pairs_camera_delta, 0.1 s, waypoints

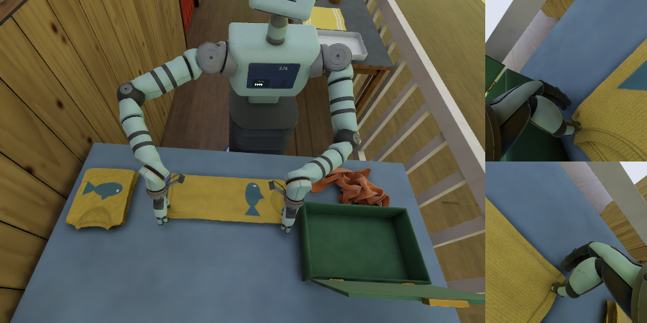R -277 188 886, -5 35 94, -5 93 -35, 32, tips 13 17 105, 18 62 105, 3 62 105. L 150 218 892, -4 35 94, 6 -93 35, 32, tips 12 -17 104, 18 -62 105, 4 -62 105. Base. Camera 1697, 5 -53 -85

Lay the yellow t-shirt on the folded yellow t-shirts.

R: position x=+7 y=-16 z=-25 rotation rx=-2.7 ry=-1.7 rz=-3.4 grip=+6 thumb thumb_x=+0 thumb_y=-5 thumb_z=+0 index index_x=+0 index_y=+4 index_z=+0 middle middle_x=+0 middle_y=+5 middle_z=+0 | L: position x=-3 y=-16 z=-26 rotation rx=-2.8 ry=+1.5 rz=+2.8 grip=+7 thumb thumb_x=+0 thumb_y=+5 thumb_z=+0 index index_x=+0 index_y=-5 index_z=+0 middle middle_x=+0 middle_y=-5 middle_z=+0
